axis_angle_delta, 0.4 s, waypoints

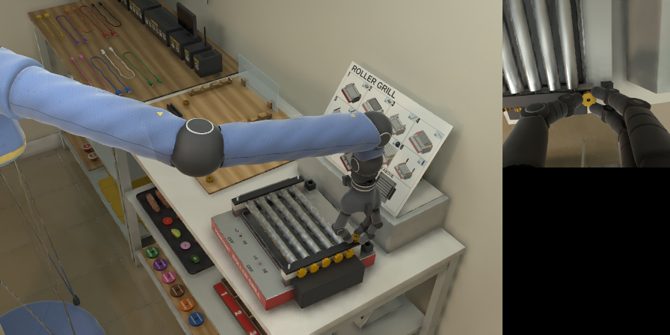R 763 -842 1018, 1 1 -100, 94 -33 1, 11, tips 0 -17 175, 15 17 177, -15 16 177. Base. Camera -151 -1535 2160, 48 61 -63, 78 -62 0

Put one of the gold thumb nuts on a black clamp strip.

position: 0.0 0.1 -0.5; rotation: 0.00 0.01 -1.00 45.2; gripper: 0.0; thumb: 0.0 1.5 -0.6; index: 0.0 -1.3 -0.4; middle: 0.0 -1.0 -0.3
base: 0.0 0.0 0.0
